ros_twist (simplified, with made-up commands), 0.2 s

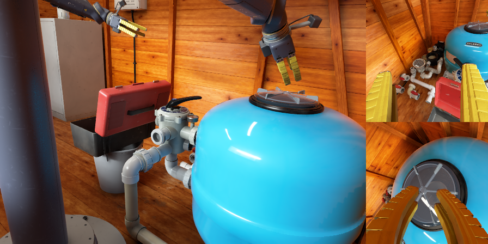R 750 -96 714, 64 27 -72, -22 -83 -51, 31. L 402 603 813, 87 -36 -35, -39 -92 -3, 110. Camera 229 -725 804, 28 90 -32, 96 -28 5

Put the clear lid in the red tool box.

right_twist: {linear: {x: -0.148, y: 0.033, z: -0.031}, angular: {x: -0.82, y: 0.08, z: 0.77}}
right_gripper: {position: 0.020}
left_twist: {linear: {x: 0.000, y: 0.000, z: 0.000}, angular: {x: 0.00, y: 0.00, z: 0.00}}
left_gripper: {position: 0.110}
